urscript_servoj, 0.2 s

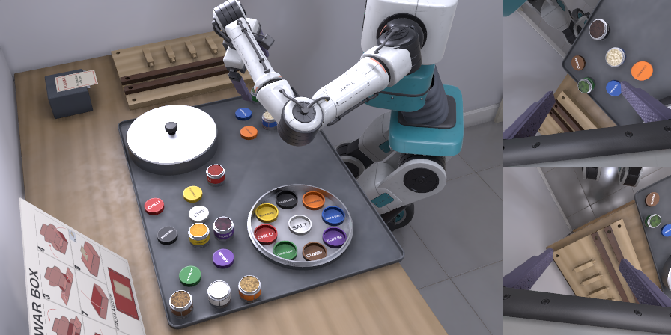R joints 124 17 -107 68 -58 97 -132, 514 -107 253, 0 0 -100, 0 100 0, 128. L joints 72 55 -53 106 109 -98 45, 406 188 143, -12 -44 -89, 12 88 -45, 128. Torso joints 273. Base. Camera 100 1378 983, 19 -69 -69, -97 -25 -1
servoj([2.1683, 0.3007, -1.8642, 1.1844, -1.0108, 1.6997, -2.3068]) # right
rq_move(0) # right
servoj([1.2645, 0.9683, -0.9240, 1.8534, 1.9082, -1.7159, 0.7860]) # left
rq_move(0) # left
set_torso([0.273])
set_base([0.000, 0.000, 0.0000])

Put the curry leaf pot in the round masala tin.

servoj([2.1704, 0.3002, -1.8627, 1.1805, -1.0090, 1.7033, -2.3086]) # right
servoj([1.4161, 0.8765, -1.0953, 1.8560, 1.8878, -1.6958, 0.9172]) # left
set_torso([0.271])
set_base([0.000, 0.000, -0.0001])
